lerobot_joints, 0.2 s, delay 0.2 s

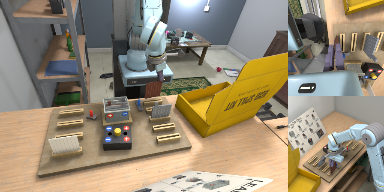R joints 17 18 10 114 0 64 45, 472 -6 149, -6 30 -95, 99 16 -1, 4. Torso joints 484. Camera 1003 -245 513, -74 24 -63, 25 97 8
{"j1.pos": 16.5, "j2.pos": 18.1, "j3.pos": 9.6, "j4.pos": 114.1, "j5.pos": -0.1, "j6.pos": 64.4, "j7.pos": 45.3, "grip.pos": 6, "t1.pos": 483.6}

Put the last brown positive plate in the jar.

{"j1.pos": 20.3, "j2.pos": 18.2, "j3.pos": 13.6, "j4.pos": 102.0, "j5.pos": -16.9, "j6.pos": 87.3, "j7.pos": 16.3, "grip.pos": 0, "t1.pos": 483.6}
